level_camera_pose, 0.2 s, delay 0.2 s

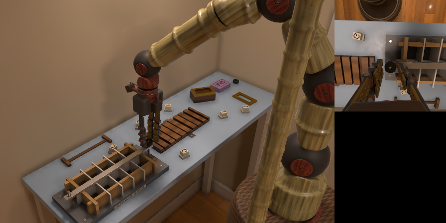R -48 732 918, 0 100 0, -63 0 -78, 37. Camera 834, 1 56 83, 100 -2 0
R488683479500600500437500422037

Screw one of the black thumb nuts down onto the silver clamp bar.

R488683479500600500433499426000
